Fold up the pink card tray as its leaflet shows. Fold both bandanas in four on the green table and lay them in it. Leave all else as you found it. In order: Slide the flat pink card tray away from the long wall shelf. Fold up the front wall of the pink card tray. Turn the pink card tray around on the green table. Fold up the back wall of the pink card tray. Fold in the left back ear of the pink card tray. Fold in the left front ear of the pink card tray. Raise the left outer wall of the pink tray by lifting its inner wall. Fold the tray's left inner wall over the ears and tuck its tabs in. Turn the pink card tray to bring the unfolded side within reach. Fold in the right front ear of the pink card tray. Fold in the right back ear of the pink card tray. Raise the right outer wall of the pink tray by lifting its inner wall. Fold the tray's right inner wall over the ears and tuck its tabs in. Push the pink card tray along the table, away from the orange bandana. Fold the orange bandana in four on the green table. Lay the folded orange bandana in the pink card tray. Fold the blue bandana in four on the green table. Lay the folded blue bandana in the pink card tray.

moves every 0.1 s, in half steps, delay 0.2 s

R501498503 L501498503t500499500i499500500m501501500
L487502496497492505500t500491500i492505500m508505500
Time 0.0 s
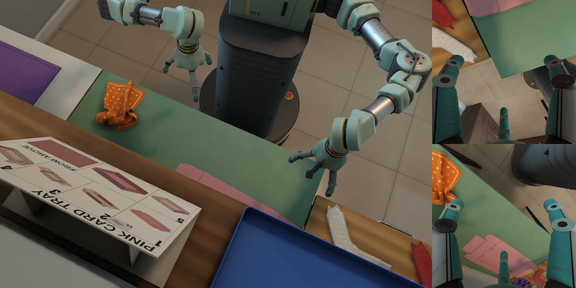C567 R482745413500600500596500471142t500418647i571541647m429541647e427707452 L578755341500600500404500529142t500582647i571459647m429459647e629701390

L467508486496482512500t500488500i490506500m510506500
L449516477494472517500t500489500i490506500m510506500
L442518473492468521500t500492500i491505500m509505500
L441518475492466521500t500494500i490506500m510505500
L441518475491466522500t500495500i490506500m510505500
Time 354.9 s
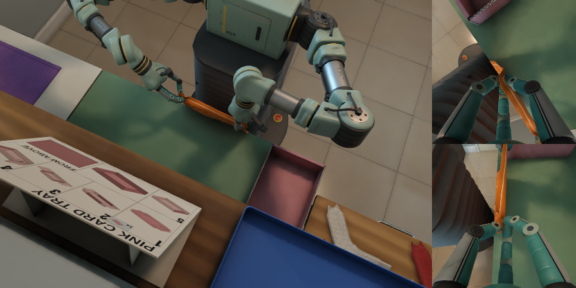C567 R471768405566570473432540438000t500494646i511500648m504505643e393728479 L522768381501600500457500410000t500509649i505497648m495496649e585706352

R478526451496500503500 L478526451
R478524451496500504500 L478524451
R478522451 L476524450
R478520451496500503500 L476522450
R478520451 L478520451
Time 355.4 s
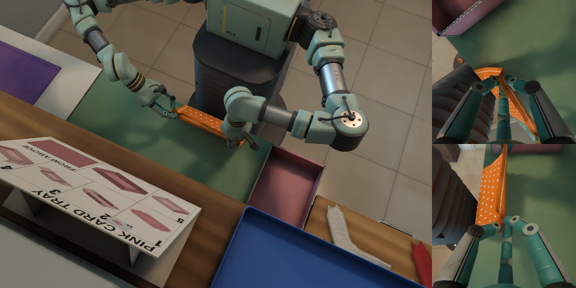C567 R466775394565570471432537437000t500494646i511500648m504505643e394731473 L516775370501600500457500410000t500509649i505497648m495496649e584710351

R476518450 L478516451
R476516450 L478516451
R478512451 L478514451
R477512453 L478512451
R479510453 L477510453
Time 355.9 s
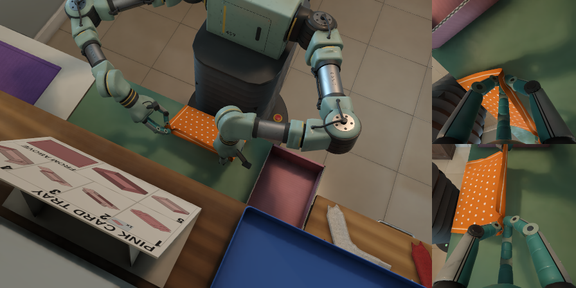C567 R460780382564571470431536437000t500494646i511500648m504505643e396734465 L511780358500600500457500410000t500509649i505497648m495496649e580713351

R479508453 L479508453
R480506454 L478506455
R478506455 L479506456
R479504458e517500462 L481504457
R480502459e518498460 L480504459
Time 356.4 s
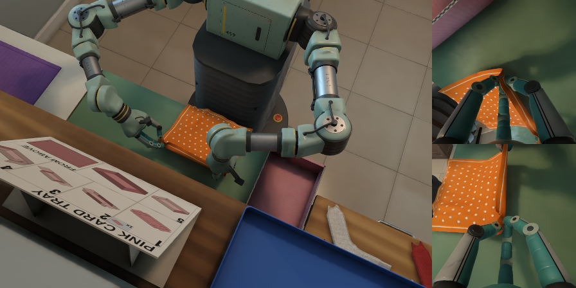C567 R455783371564571470431536437000t500494646i511500648m504505643e399736457 L505783346500600500457500410000t500509649i505497648m495496649e575714351

R481500462e519498458 L481502462
R485502463e520502461 L483502462
R484500465 L484500465
R487500469 L487500469
R490500479 L492500480
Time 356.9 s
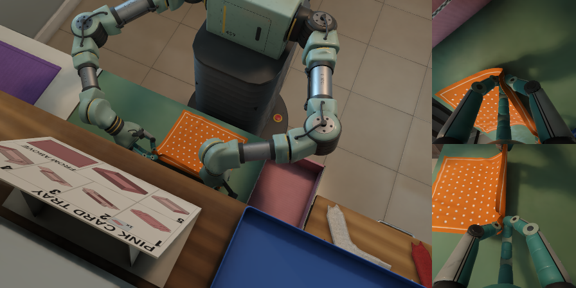C567 R450784361564571470431536437000t500494646i511500648m504505643e403736449 L501784337500600500457500410000t500509649i505497648m495496649e569715351

R497498492
L501496498
hold
hold
hold
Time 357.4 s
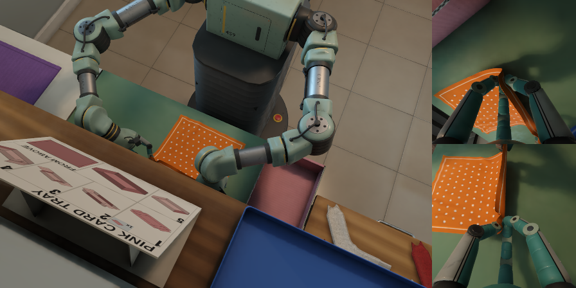C567 R448785356564571470431535437000t500494646i511500648m504505643e405736445 L499785332500600500457500410000t500509649i505497648m495496649e566716352

R504486509 L504486509
R507474517497502501500 L509474518499500502500
R512464524495502502500 L514462525496500503500
R514462530 L517462529496500504500
R518462531495500502500 L518462531494500504500
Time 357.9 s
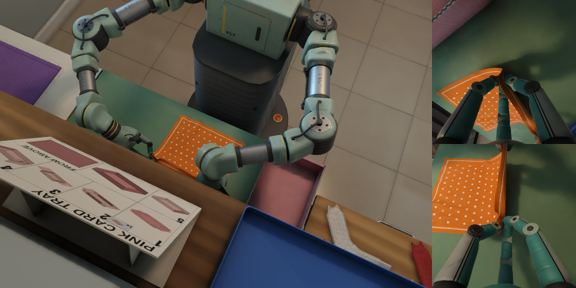C567 R448782358564571469431535437000t500494646i511500648m504505643e404735446 L499782334500600499457499410000t500509649i505497648m495496649e567714352

R519462534494500504500 L520464532494500504500
R522466540494498504500 L521466538494500504500
R525466544494498504500 L525468544492500503500
R527472549494500504500 L527474549491500504500
R528476552494500504500 L528478552491500504500
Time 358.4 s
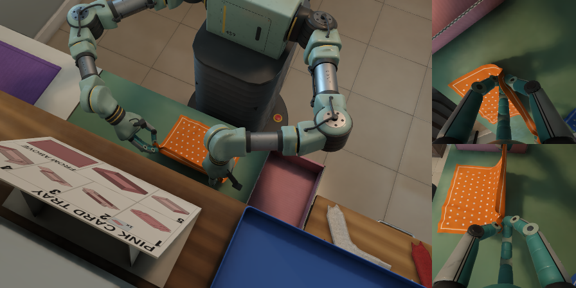C567 R453774367562570465430530435000t500494646i511500648m504505643e399731456 L504773342497600493457492410000t500509649i505497648m495496649e576708352

R530484555491500504500 L529484553490500506500
R530492555491500504500 L531492554488500505500
R531502558488500505500 L532502556488500505500
R531512558488498505500 L532510556487500507500
R532518556488498505500e492502538 L530518555487500507500
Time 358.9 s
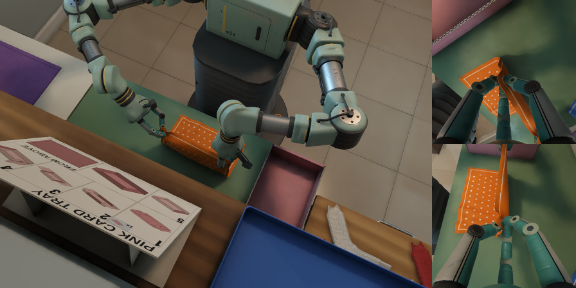C567 R458771377560570461429524434000t500494646i511500648m504504643e396730464 L509771352493599485458483411000t500509649i505497648m495496649e582706352

R529522553491498504500e494508535 L528524552487500507500
R527528549491500504500e494508535 L528530547488500505500
R526534547491500504500e495516533 L527534545488500505500
R526538542491500504500e498520526 L524538541488500505500
R523538538491500504500 L521538538488500505500
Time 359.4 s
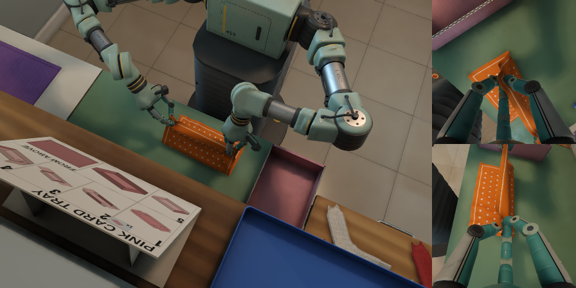C567 R464776389557569455428515432000t500494646i511500648m504504643e394731474 L515776364488596475459472413000t500509649i505497648m495496649e586709352

R521538535491500504500 L519540534488500505500
R520538532491500504500 L518540531488500505500
R517538529491500504500 L516540526491500504500
R515538523491500504500 L515538523491500504500
R513536520 L511538519
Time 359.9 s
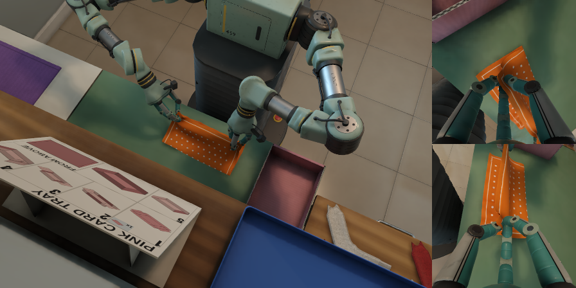C567 R469787398555567450428507431000t500494646i511500648m504504643e393737481 L519786372484592466460462416000t500509649i505497648m495496649e583715350

R510534516496500503500 L509534513495500502500
R506522510 L505522507
L504510504497500501500
hold
hold
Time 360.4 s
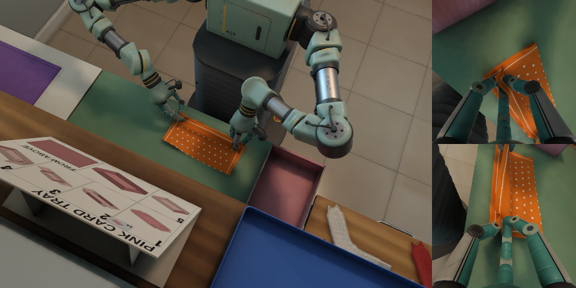C567 R471793400553566448428504431000t500494646i511500648m504504643e394742483 L521793374482591462461458418000t500509649i505497648m495496649e580720350

hold
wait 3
R502492501497498501500t500522485i468486474m518485482 L502496501t500473482i471517474m532519471
R502488501t500509493i482494487m504494494 L503492504503500499500t500488491i487508488m516510486
R502486505t500493499i500504496m487504502 L504490504505500498500t500505497i506497497m495498496e509488500
R501486507t500487500i506507499m480508504 L504490504508500497500t500512498i513493499m487493498e511488501
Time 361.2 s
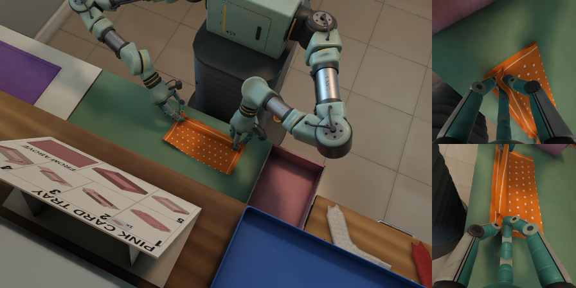C567 R471793400554566448428504431000t500494646i511500648m504504642e394742483 L521793375482591462461458418000t500509649i505497648m495496649e579720350

R499488511502500501500t500486501i506508500m478508506 L505492507509500496500t500513500i515492501m485493499e512494499
R498488513504500500500t500491501i505509501m483504504 L508494511512500495500m489494501
R495492520506500496500t500497500i502505500m493500501 L513496513514500494500t500503501i505497501m495498501
R494492526509500496500t500501500i500502500m499498500 L516496517517500493500i501500500m499499500
R491490531512500495500i499499500 L519494521518500491500t500499500
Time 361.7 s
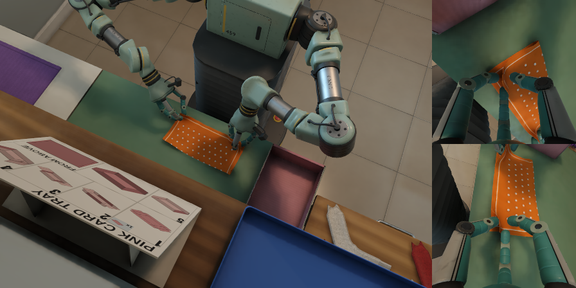C567 R470791402554567448428504431022t500480647i517507646m485511646e393740485 L522792376485593468460464416025t500522647i518490646m482490646e581719350

R492486534513500493500t500505498i493496497m507496497 L520490523519500489500m501500500
R490480533514500494500t500501500i499500500m501500500 L521480521521500490500
R492474530514500494500 L521470517521500490500
R493464523514500494500t500498501 L521460513518500491500
R496454518515500492500i502501501 L518452509515500492500
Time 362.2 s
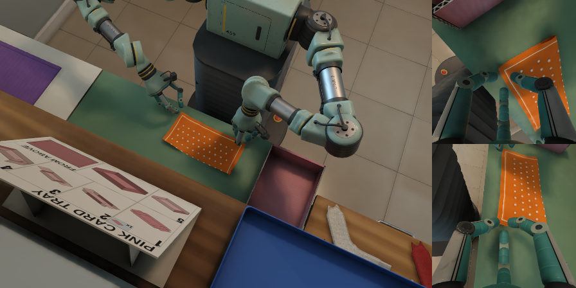C567 R468789409557568454428513432016t500483645i513508645m486508645e393736491 L526790381491598481458480412027t500521647i519489647m482489646e585719350

R497450510515500492500 L512446504512500495500
R497452505514498494500 L509446500508500497500
R499468502509498496500 L505462498
hold
R502494501
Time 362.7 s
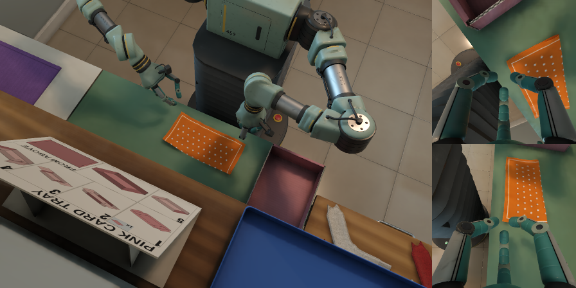C567 R466779412560570462429525434021t500481646i516509646m484510646e392731493 L529780383496600493457492410026t500521647i519489647m482489647e591713351

hold
hold
R505498498504506504500t500495500i504502500m496502500 L498498499505512498500t500504500i503498500m496498500
R509500496509512509500t500492500i507504500m493504500 L493500496512522499500t500506500i505497500m495497500
R516500490514516512500i507504500 L486500493516530499500
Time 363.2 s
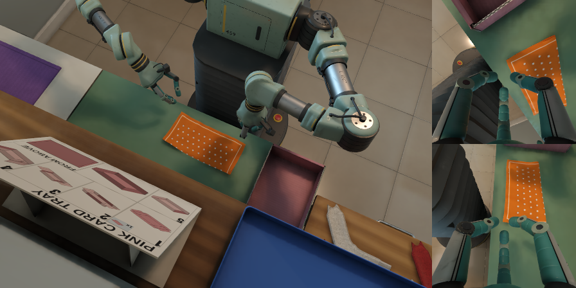C567 R466778412561570464430527434021t500481646i516509646m484510646e392731493 L529778382497600494457493410026t500521647i519489647m482489647e591711352

R521500484513518513500e501486440 L478502491518530500500
R529500479513516513500e504486426 L468502488518532500500i501499500
R532502476513516513500m499500500e505484418 L462504486516530499500
R538502472514516512500 L456504485516530499500
R541506471514516512500 L451506482516530499500
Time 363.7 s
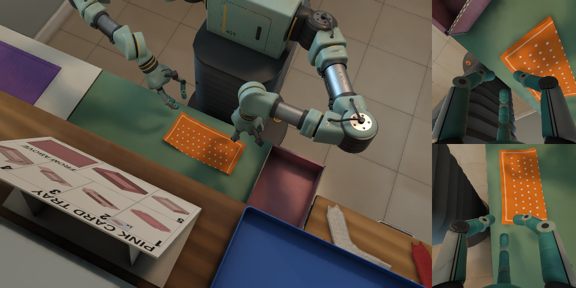C567 R470779409550579465420526446037t500473646i523514647m477514646e392728483 L524778381497600507437504422038t500527647i524487647m477487647e591713351

R546504467513516513500 L445506481516532499500
R547504465513518513500 L443506480516532499500
R547504463512518513500 L440506481516530499500
R547506463513516511500 L440506481516530499500
R549506464514516512500 L440506481516530499500
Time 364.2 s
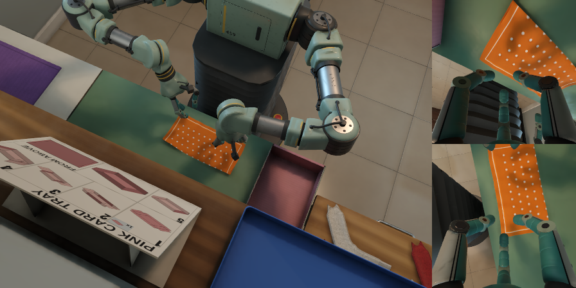C567 R479780402537587468411523460037t500473646i523514647m477513646e397726460 L512780376502598520420514441038t500527647i523486647m477486647e580714351

R547506463513516513500 L441508479516532499500
R547504465508516515500 L443506480516532499500
R546506467503516517500 L445506481515530501500
R542504470500516518500 L450504484515530501500
R538504474497514519500 L454504486516530499500
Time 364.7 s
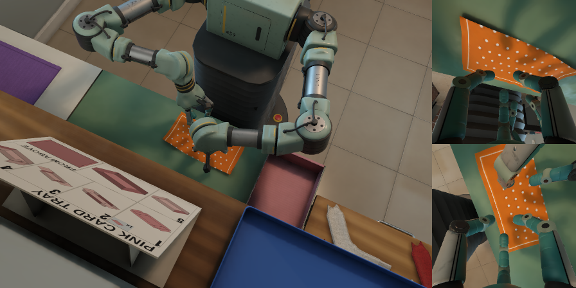C567 R489782393524593473405517473037t500473646i523514647m477513646e409722437 L498782371510594532409522465038t500527647i523486647m477486647e564716352

R533502479496514521500 L461502489516532499500
R529502483496514521500 L467504490516532499500
R521500488496516521500 L477502493515532501500
R518500491496514521500i502497500 L483502498515528501500
R510506494496514521500 L492506503511520501500m496503500
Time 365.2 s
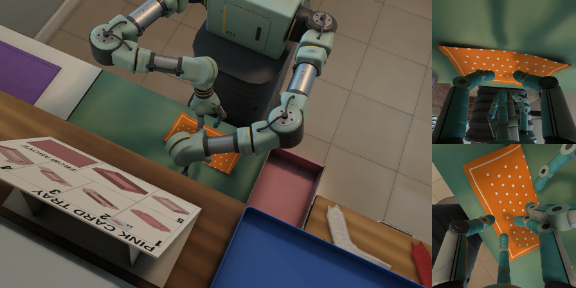C567 R496784388506595469401501485037t500473646i521516646m477513646e424717421 L489784368519589541404525491037t500527647i523486647m480484646e547717357

R505514498496514521500 L499514506
R503526499496514521500i502499500 L505526507m496501501
R501532498497514519500i502500501 L506532510
R501530498498510513500i503500501 L505530507
R501524498i504502501 L504524509
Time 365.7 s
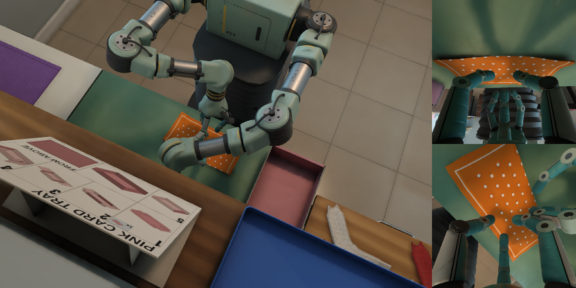C567 R497788387487593467401485497036t500473646i522512646m477513646e437713412 L487787368524587544403525504037t500527647i523486647m477488646e540719359

R498512499i505503501 L503514508m496498501
Lm495497501
R498498499i507504502 L502500505
Ri507505502 Lm494496501
Ri508505502 Lm494495502
Ri508506502 Lm493495502
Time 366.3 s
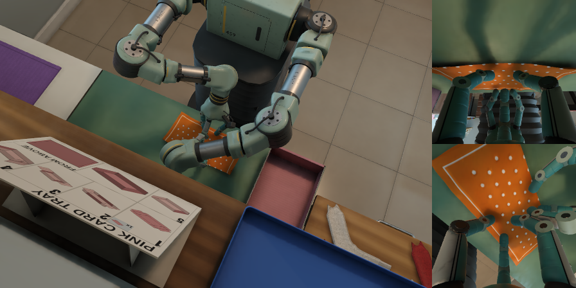C567 R497792386482593467402481500035t500473646i521511646m477513646e442715409 L488791369524587544403525503036t500527647i523486647m479489646e540722359

R499500502i509506502 L501500503
R501502503i509507502 L500502500m493494502
R501504503 L500502500498500499500
R499504502i508506501 L502502501
R497504501 Lm494495501
R497504501i505504501 L503502504
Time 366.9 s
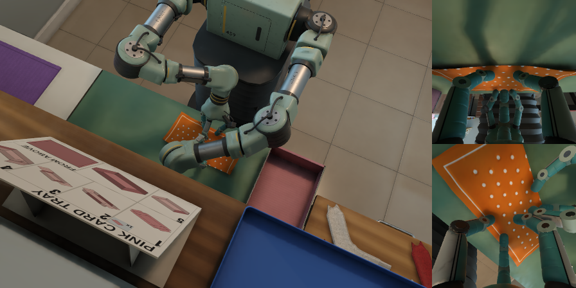C567 R497793387482592466402481500038t500473646i525514647m477513646e443715409 L487792368524587544403525503038t500527647i523486647m477487647e539723360

R498506499 L503502504
R500506500 L504504504
R497506501i503504501 L504506504
L504506504m494495501
Rt500498501m498500501 L503504504
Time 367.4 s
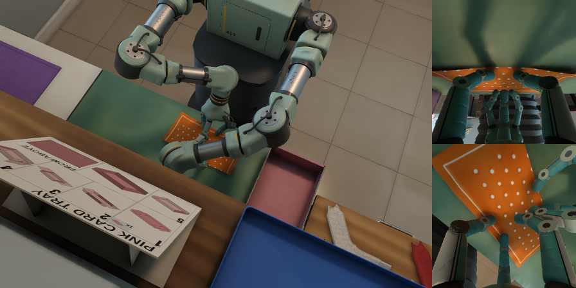C567 R498794387482592466402481500037t500475646i525514647m478514646e443716409 L487793368524587544403525503038t500527647i523486647m476486647e539723360

Rt500497501i504504501 Lm496496501
Rt500497502
Rm497500501
Rt500496502
Rm497499501 Lm497497501
R496504503499500497500i504503501 L503502504501500503500
R496504503499500493500m496499501 L504504502502500505500m498497501
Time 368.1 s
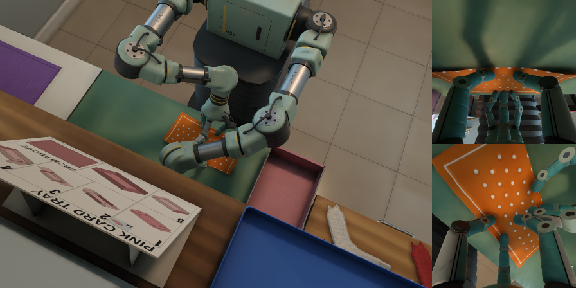C567 R498794387483592466402482500036t500475646i523514647m478514646e442716409 L487793368524587544403525503039t500527647i523486647m475486647e539724360

R496504503t500495502
R496504503500500496500 Lt500502500
Rm495500502 Lm498498501
R499502502
Rm494501502 Lt500502501i502501501m499499501
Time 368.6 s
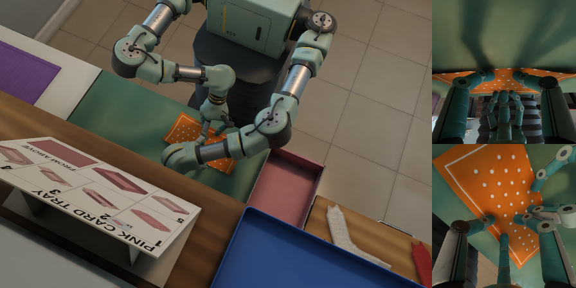C567 R497794387486593465401485500037t500473647i524514647m478513646e440717410 L487793368522587545403523504038t500526646i522486646m476485647e540724359

Rt500496501
R499504502500500500500 Lt500502501m499500500
Ri503501500m493501502 L503504504
Rt500496500 Li503501501
Rt500503500i497498500m499499502 Lt500498501i498503501m503503500
R501502503t500505500i496497500m502498501 Lt500496501i497503501m504504500
Rm503498501 L502502501t500496500i497503500m505504499
R501504503t500506500i495496500m503497501 Lt500495500i496503500m505504499
R503502504t500506500i495497500m503497501 L503502499t500495500i496503500m505503500
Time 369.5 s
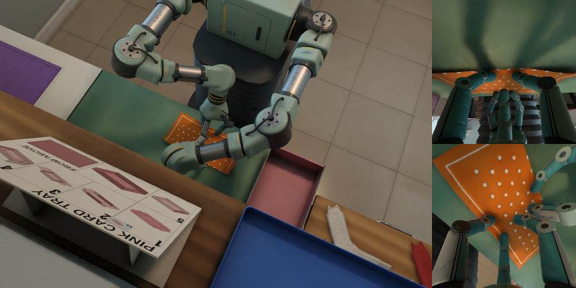C567 R497794387485593465401485501033t500476647i522513647m480512646e440717410 L487793368522587545403522504031t500524647i520488647m479488647e540724359

R502502505t500506500i495497500m503497501 L502502501t500495500i496503500
R502502505t500506500i495497500m504497500 L500502500t500495500i496503500m504502500
R502504505t500506500i495497500m504497500 L500502500t500495500i496503500m505503500
R502502505t500505500i495497500m504497500 L501502498t500496500i496503500m505503500
R501502507t500505500i495497499m503497500 Lt500496500i496503500m505503500
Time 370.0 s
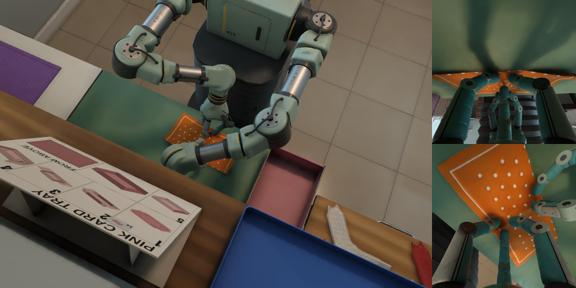C567 R498794387486593465401485501017t500484647i516509647m487508646e440717410 L487794367522587545403523504017t500516646i514491647m485491647e540725359

Rt500505500i494497499m503497500 L503502499t500496500i496503500m505503499
R501504507t500505500i494497499m504497500 L503502499t500496500i496503500m505503499
Rt500506499i495497499m504497500 L501502498t500496501i496503500m505503500
R501504507t500506499i495496499m504497500 L501502498t500496500i496504500m504502500
Rt500503499i494496499m505496499 Lt500495500i495505499m505502500
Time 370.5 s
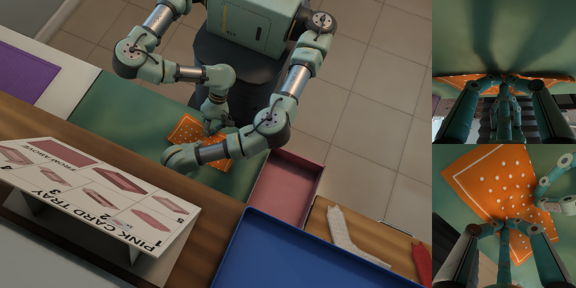C567 R498794388486592465401485501005t500491647i510507647m492506647e440717410 L487794367522587545403523504004t500510646i508493647m492495646e540725359

Rt500501499m500497499 L503504499t500494500i494506499m506503500
Rt500507497i491494495m507493496 Lt500499499i498504498
Rt500517490i480488485m519487486 Lt500494497i492509495m508505495
Rt500526484i471482475m529481476 Lt500483490i479516484m521513484
Rt500527482i469481472m531479472 L503502499t500474484i469522473m530518473
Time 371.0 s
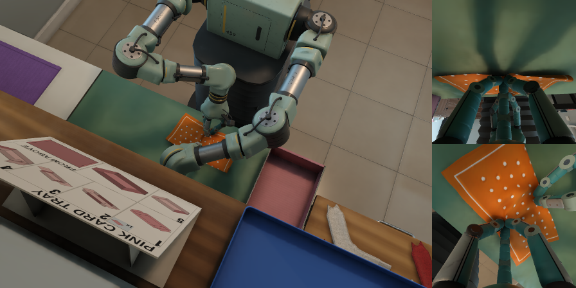C567 R498794388486592465401485501002t500492647i508505648m493506647e440717410 L486794367522587545403522504000t500508648i506492649m495496649e539725360

R502504505 Lt500472482i467524469m532519470
Rm526478474 L503502499t500473482
hold
R500504504 Li470523471
R500504504
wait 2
R500496504 L502494501
R500488504 L502486501
R500482504i469484473 L502480501
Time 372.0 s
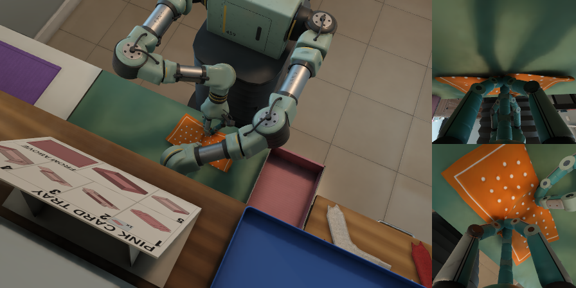C567 R498794388486592465401485501000t500493647i508503647m499508646e441718410 L487795367522587545403523504000t500506647i502493647m494499648e539725360

R501476503t500520487i477491483m516481483 L504476502t500476484i473520474m532516473
R501474503t500513492i482498490m506488492 L503474504t500474483i471521472m533517471
R501476503i480497489m506487492 L503474504t500473482i470521471m534517470
R501478503t500516490i477495486m509485489 L501476503
R502482501t500519488i473493483m513484486 L502480501t500481489i480516483m524511482
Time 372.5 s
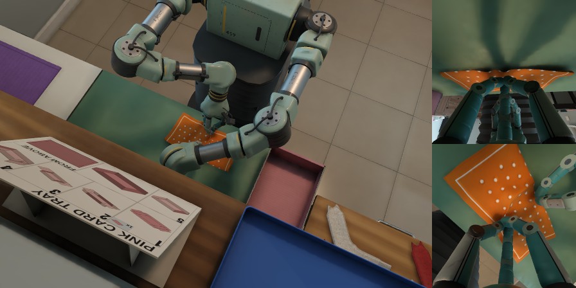C567 R498791388486593465401485500000t500495646i509497645m505506643e440715410 L487791366522587545403523504000t500506647i502494647m494499648e540722359

R502486501t500521486i471492480m515482483 Lt500482489i481516483m523511482
Rt500523484i468490477m517481481
Rt500522485i470492478m515482482 Lt500485491i485514486m520509486
Rt500515490i477496486m508486490 Lt500488493i489512489m516506489
Rt500509495i485501493m500491496 Lt500493496i495508494m510502494
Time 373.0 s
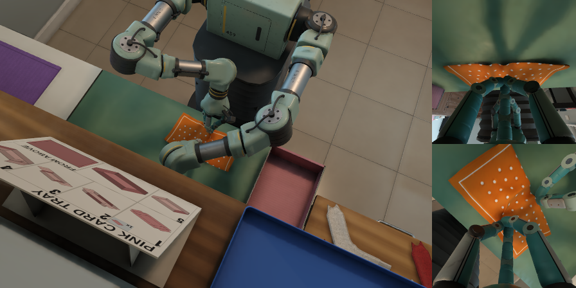C567 R498788388486593465401485500000t500496646i510497645m506506642e440712411 L487788366522587545403523504000t500506647i503494647m494499648e540720359

Rt500502499i494506499m492495502 Lt500497498i499506497m506500497
Rt500501499i495506499m491496502 Lm506500497
R499498502 Lm505501497
R498498504
Rt500503498 Li497505497
hold
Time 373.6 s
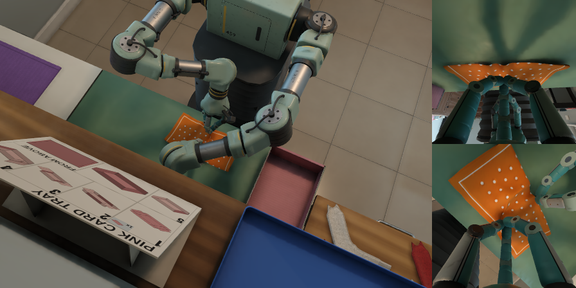C567 R498788388486593465401485500000t500493647i511501646m499506644e440712411 L487788366522587545403523503000t500507647i506495647m493496647e540720359

hold
R504498506503500499500 L502496505497498501500t500497498i498504498
R505496512505500498500 L504494511494498504500t500506500i505500500m497497500
R509494518506500496500 L505494516493498505500t500521501i519492501m483489501
R511492523506500496500 L506492519493498505500t500531500i527487500m475485500
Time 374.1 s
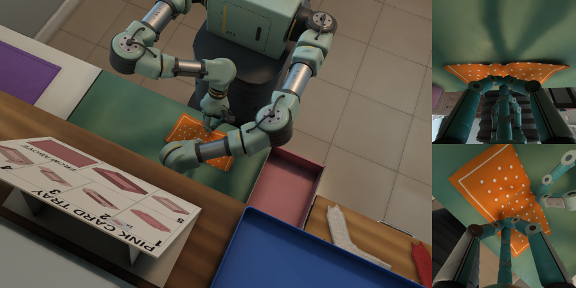C567 R498788389486593466401485500000t500493646i510502646m497506644e440712411 L487788367521587544403522503000t500507647i506495646m493496647e540720359

R512494521506500496500 L507492521491496504500t500525499i525486500m476486500
R509494518505500498500 L506492523491496504500t500514499i515491500
R505496512 L506494519491496504500m493496499
R504496506503500499500 L504494515493496505500t500501500m498499499
Rm499496499 L502500510496498504500i500499500
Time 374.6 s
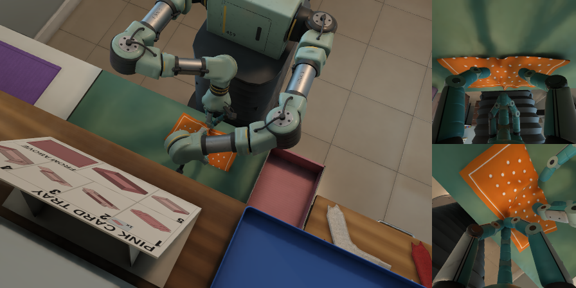C567 R500787393488595471401488500000t500493646i510502646m497506644e440713411 L488787371517591539402519499059t500538646i533482647m468480647e546719357

L504508506i499500500m500501500
L502516505
L504520506t500499500
L502520505
Rm499496500 L503516504i499500500m501501500
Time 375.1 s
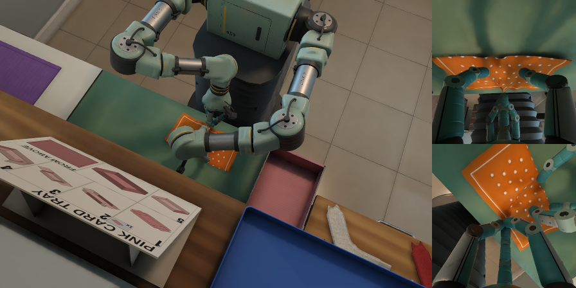C567 R500787393489595472401488499000t500493646i510502646m497506644e440713411 L488788372514592537401517497060t500538646i533481647m467481647e548719356

L501510503
hold
hold
hold
hold
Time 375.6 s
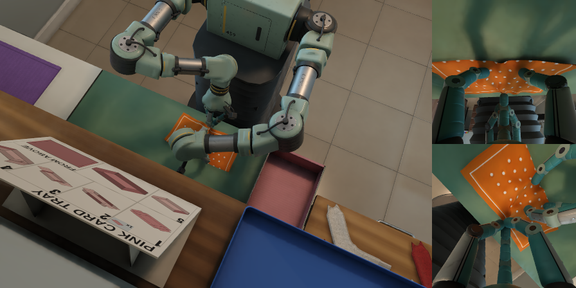C567 R500787393489595472401488499000t500493646i510502646m497506644e440713411 L488792372515592537401517497058t500537646i532481647m468481647e548722356

hold
L501496503
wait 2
L501498503
L501502503
L501504503
L501506503
L502506501
L502506501
Ri495501498 L501506503
L501506503
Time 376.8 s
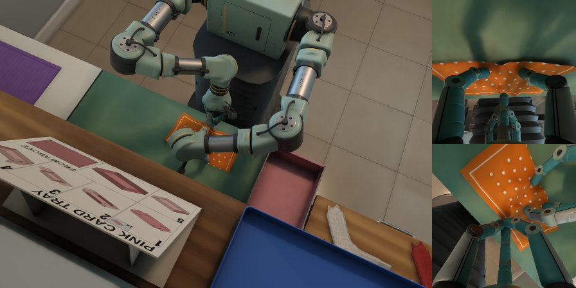C567 R500787393489595472401488499000t500493646i510502646m497506644e440713411 L488793373515592537401517497058t500537646i532481647m468481647e548722356

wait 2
Li503501501
hold
Li504501501
hold
Li504502501
Ri494500498 Li505502501
Lt500495500i498504501m504503500
L501504503501500498500i498503501
L499504502i497503501m504502500
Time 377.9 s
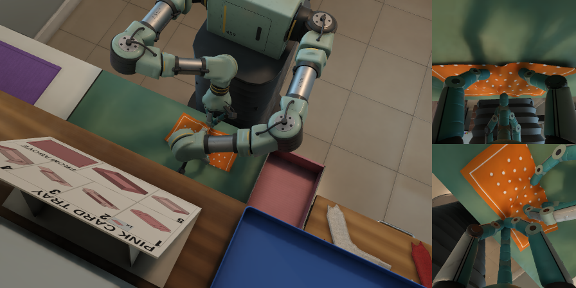C567 R500787393489595472401488499000t500493646i510502646m497505644e440713411 L488793372515592536401517497057t500537646i530481646m468482647e548723356

Lt500495500i497503501m505502500
L499504502500500500500i497504500m505502500
Lt500496500i497504500
L500504500t500496500i497504500m504503500
Lt500496500i497504500m504503500
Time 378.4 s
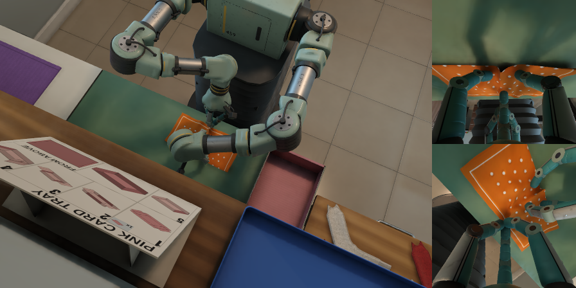C567 R500787393489595472401488499000t500493646i510502646m497505644e440713411 L488794372516592536402518497043t500529646i525484646m475485647e547723356

L501504498t500496500i497503500m504503500
Lt500496501i497503501m505503500
L501504498t500497501i497503501m505502500
Lt500496501i497503501m505502500
L502506501t500495500i496503500m505503500
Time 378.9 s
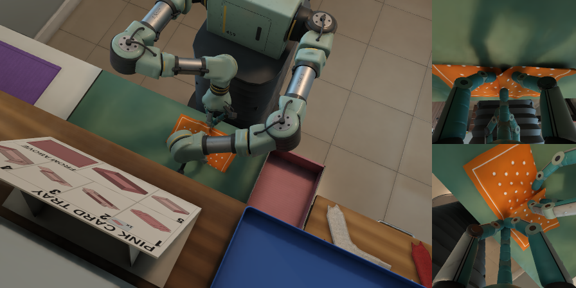C567 R500787393489595472401488499000t500493646i510502646m497505644e440713411 L487794371515592536402518497030t500523646i519487646m480489647e547723356

L502506501t500495500i496504500m505503500
L503506499t500495500i496504500m505503500
L503504499t500496500i497503500m505503499
L501504498t500496500i497503500m505503499
Lt500496501i497503501m505503500
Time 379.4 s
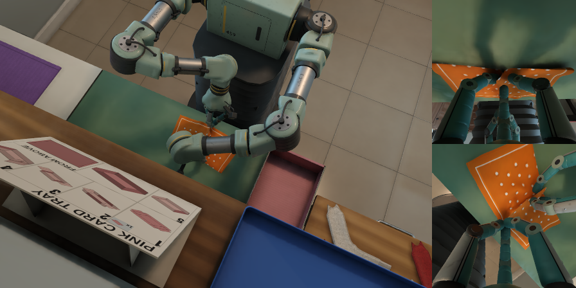C567 R500787393489595472401488499000t500493646i510502646m497505644e440713411 L487794371515592536402517497015t500516646i513491646m487492647e546723357

L500504500i497503500
L500504500t500496501i497503500m504502500
L500506500t500495500i496504500m505503500
Lt500495500i495504500m506503500
L503506499t500494499i499502499m505503499
